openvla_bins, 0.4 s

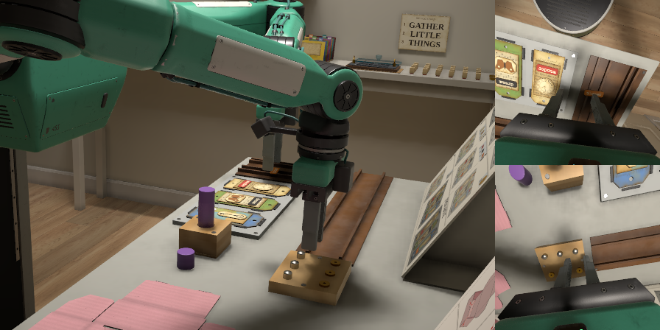R 91 101 882, -6 95 29, 34 -26 91, 24. L 49 -10 1255, -4 96 28, 27 -26 93, 55. Base. Camera 393, 5 -96 -29

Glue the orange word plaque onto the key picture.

152 135 121 128 128 128 55 134 121 153 128 123 128 127 128 128 128
